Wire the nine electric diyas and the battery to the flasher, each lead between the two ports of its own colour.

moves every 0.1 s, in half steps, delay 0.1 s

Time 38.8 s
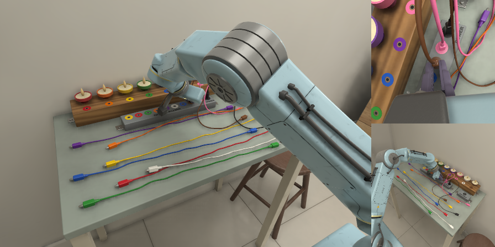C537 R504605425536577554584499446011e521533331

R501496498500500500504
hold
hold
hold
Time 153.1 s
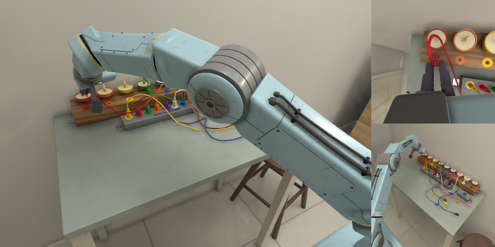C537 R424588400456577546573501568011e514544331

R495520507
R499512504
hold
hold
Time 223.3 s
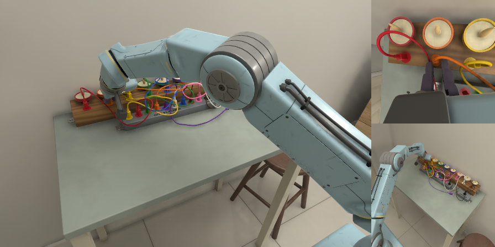C537 R439597408461581543573499568015e521537336

R518454481485500488500
R527442480490498487503
R538436485497492486500
R557440492501482481500
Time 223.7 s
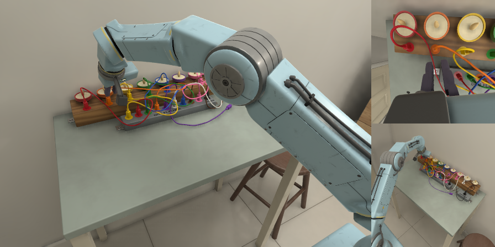C537 R444586403470589534572497569017e524532335

R575452499501472470500
R586468505502466462500
R588480511503462460500
R590486511503462460500
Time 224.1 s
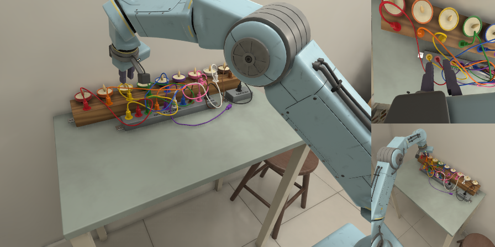C537 R458577403482593531557484581018e530525335

R593492515504462461500
R593496515504462461500
R594500517503462460500e525474490
R594504517503462460500
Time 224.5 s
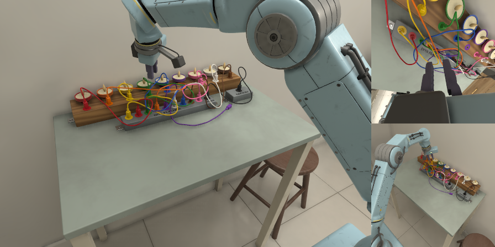C537 R478574406500595531524470592018e537518334

R592506517503462460500
R594508517504462461500
R590512518504462461500
R589516515503462460500
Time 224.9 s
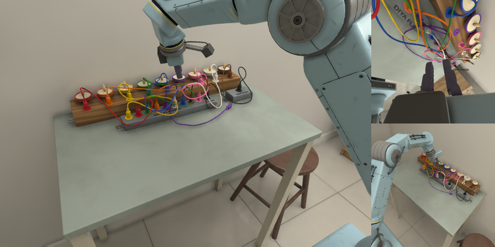C537 R501576410520591537483466592018e545511332

R588520517503462460500
R585526518504464463500
R583532517504462461500
R579540518504462461500
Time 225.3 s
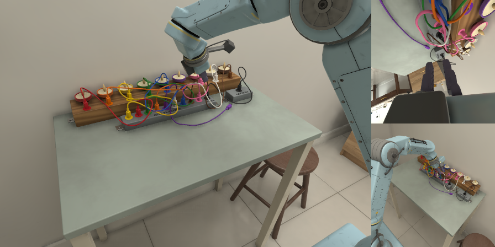C537 R520581414533582547448474582018e549508330

R573550517504462461500
R560558517504464463500
R548564514503466465500
R536562512503472471500
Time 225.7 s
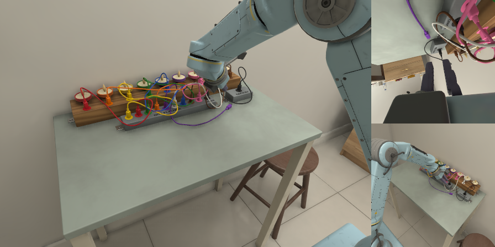C537 R534592418540569560422491563018e547509330

R522552509501482481500
R510538506502490490500
R505530504
R501518503
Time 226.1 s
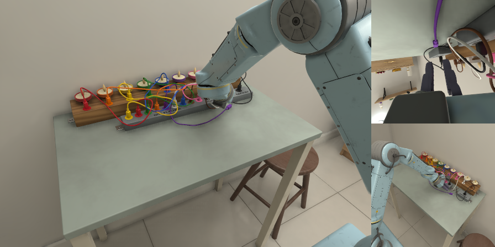C537 R539602420541563566415501552018e541514332

hold
R500500500
hold
hold
R508508514498496499503
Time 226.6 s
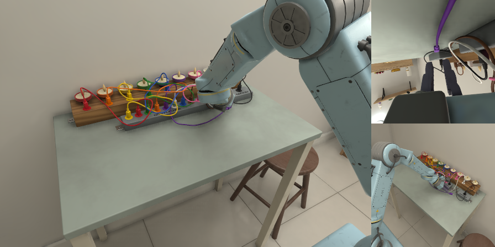C537 R539604420541563566415501552018e541514332

R514516525497494501500
R517522528497494501500
R515524523498492499500
R509522516
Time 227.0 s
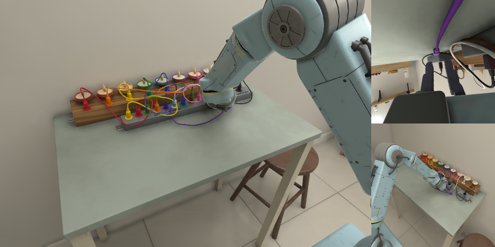C537 R542607425538565566413501549021e541517337

R507518509
R502514505
R501512503
hold
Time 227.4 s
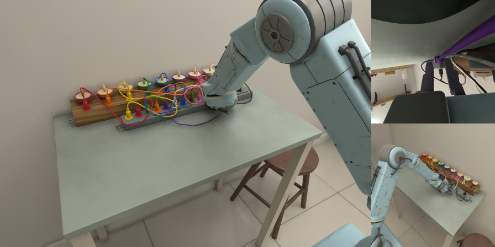C537 R543611427537565567412501547021e540518338

R502502501500500500500
hold
R502500501500500500479
hold
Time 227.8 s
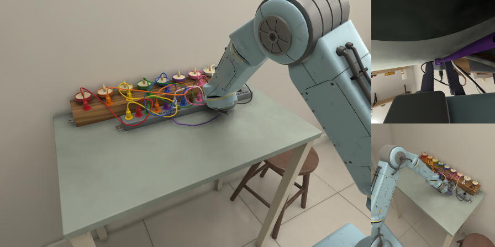C537 R543612427536565567412501547021e540519339

hold
hold
hold
hold
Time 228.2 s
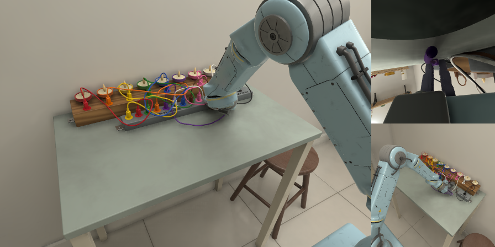C537 R543612427536565567412501547011e540519339

hold
hold
R499486502499504502500
R497468501499508508500
R496454499498518523500
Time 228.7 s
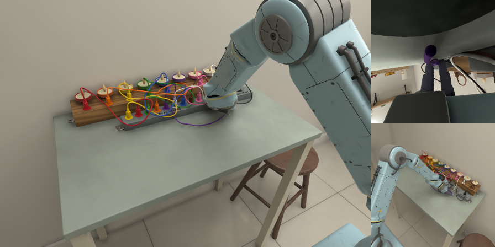C537 R543609427537566566413500548011e543516338

R496448500495530535500
R493446502495534541500
R487446501494536543500
R482448502494534543500
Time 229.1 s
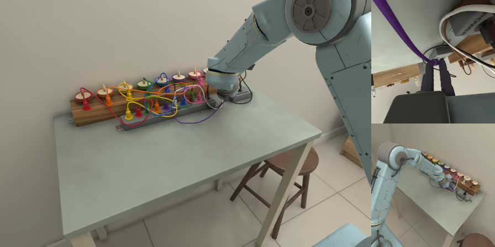C537 R541598427531576557428481566011e554509339

R479448505494536543500
R474450505494536543500
R470452506496534543500
R467456507497534542500
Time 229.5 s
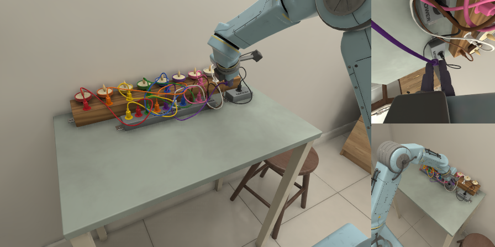C537 R536587428519587546457465583011e562506339

R463458507494534543500
R458464509494534543500
R455466510494536543500
R450472513494536543500
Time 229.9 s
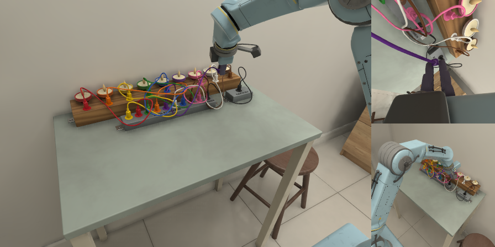C537 R528578429501592540493460591011e565506341

R449478515494536543500
R448486518497534542500
R443494519497534542500
R445504519494534543500
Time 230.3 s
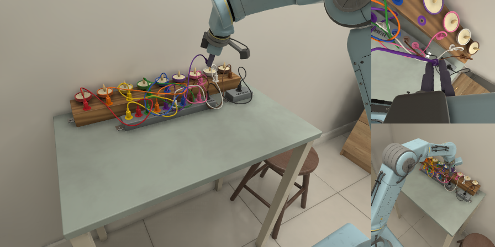C537 R516574433483591539529467590011e565509345

R447514520494536543500
R453526522496536543500
R456536519496534543500
R467542517496532539500
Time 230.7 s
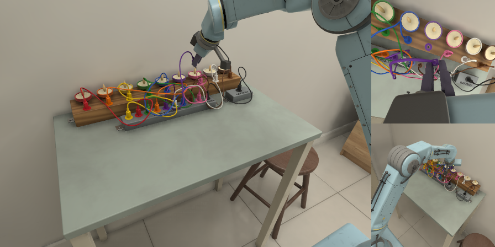C537 R505578437465584542560486578011e563512349

R473546515497526531500
R480542512499516519500
R488538508
R494528504
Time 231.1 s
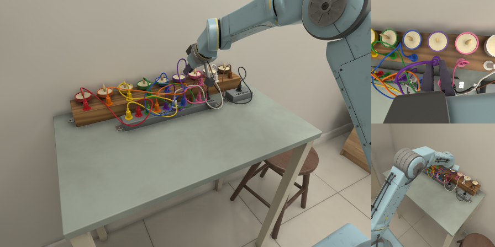C537 R500587440457577547574501567011e562516353

R497522503
hold
R500502500
hold
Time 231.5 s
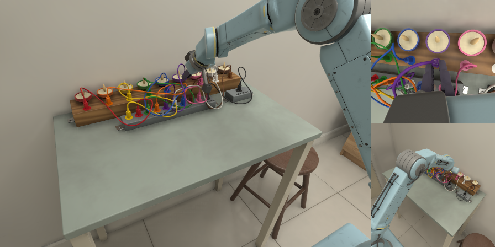C537 R499591441457577547574500568011e561517354

hold
R499512497
R497522497502498501500
R498524499
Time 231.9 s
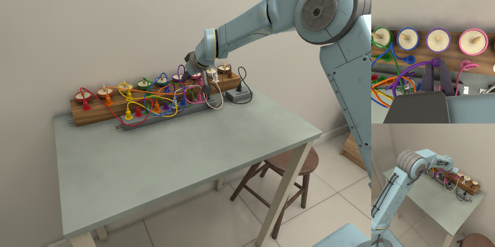C537 R499594440456577547573500568011e561518355

R500520500
R500518500
R500518500
R500518500
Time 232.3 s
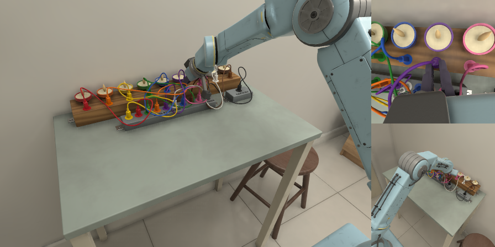C537 R499597440456577547573500568011e561519356

R500526500
R500534500
R500538500
R500538500
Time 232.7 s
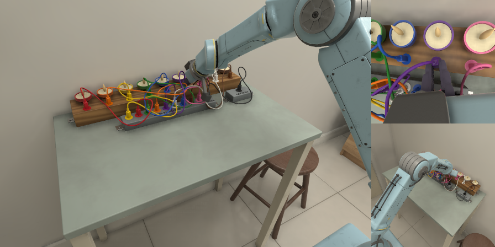C537 R499599440455575549573499568011e562520357

R500528500
R500514500
R500500500
R500496500
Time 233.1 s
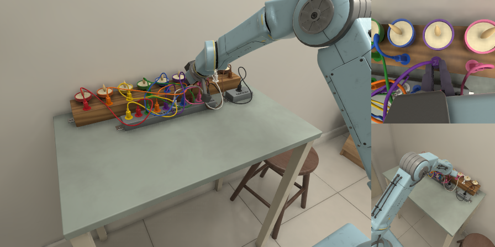C537 R499599440456576548573500568011e562520357

hold
hold
R500496500500500500510
R500496500500500500504
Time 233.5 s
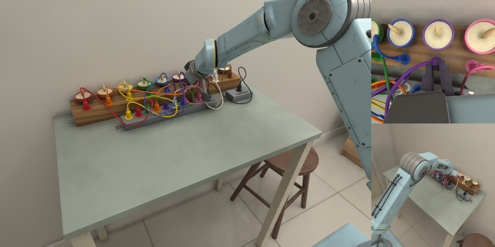C537 R499599440456577547573500568011e562520357

R501496498496500494500
R501496496485500483500
R502488494475500475500
R503480493470500473500
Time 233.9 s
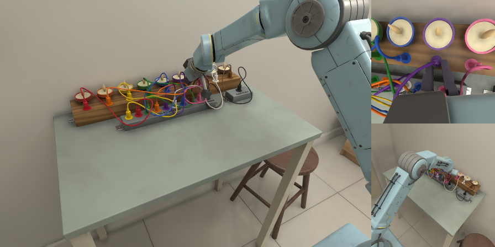C537 R499597440464585539573500568015e556521356

R506470490470500473500
R511458489472500474500
R513448488478502479500
R512444485
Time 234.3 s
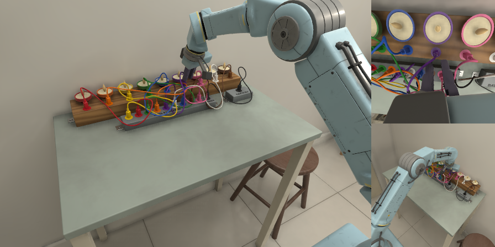C537 R501588438481596521573500568015e551526357

R510444485497500497500
R511446487
R508458490
R507466494
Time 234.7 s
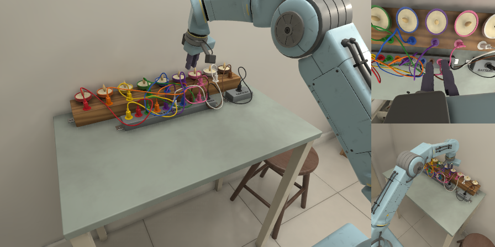C537 R503577435483597519573499568015e553522354

R503478497
R503490499
hold
hold
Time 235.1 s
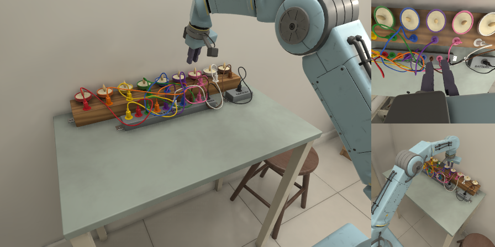C537 R504574434483597519573499568015e553521353

hold
R501488492501500503540
R504474480503502503540
R507464460507504505540
R509466443508506507540
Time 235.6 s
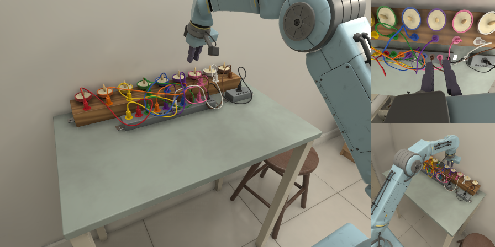C537 R504571431481596521574499567028e556515348

R513472423508506507537e527430414
R517482408510508508500e533430403
R516494397512508509500e543434401
R520504392511508511500e549442401
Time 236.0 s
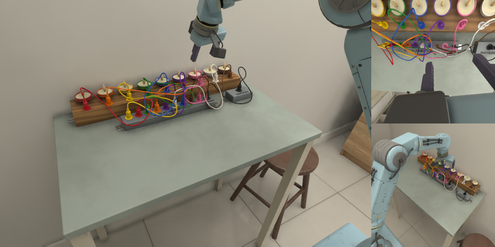C537 R507566414477593529578499563072e563500328

R516510403509508510500
R513514421508506507500
R510512442505504504500
R508510458
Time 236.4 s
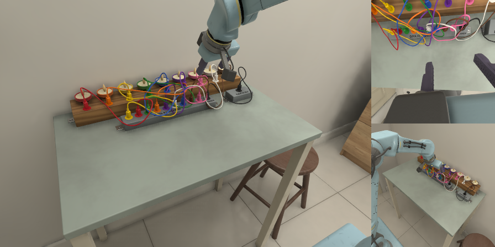C537 R510567396472589537581500559072e570494315

R506506474
hold
hold
hold
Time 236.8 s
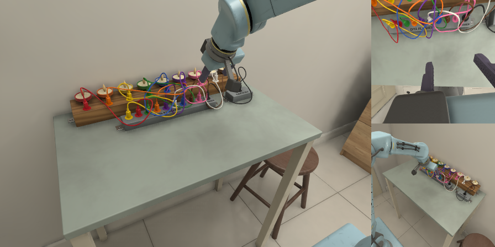C537 R512568390472588538581500559072e573492311

hold
hold
hold
hold
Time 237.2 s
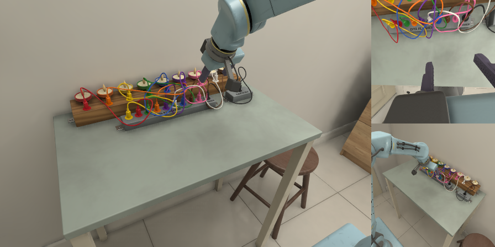C537 R512568390472589537581500559072e573492311

hold
hold
hold
hold
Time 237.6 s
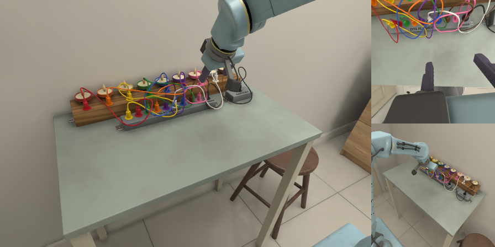C537 R512568390472589537581500559072e573492311

done
